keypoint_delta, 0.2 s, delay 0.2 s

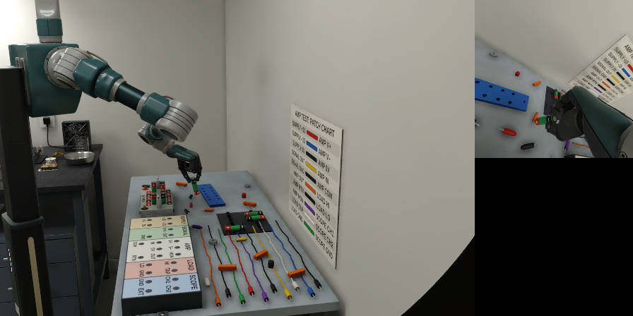R -162 501 1610, 19 98 -3, 98 -19 -6, 5, tips 15 33 125, 16 61 125, 7 44 65, -10 42 58, -21 41 52. Base. Camera 627, 0 26 97, 100 1 0

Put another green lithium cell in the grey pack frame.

R449496539501497482490501494t501507498i501494499m500500500r500500500l500500500
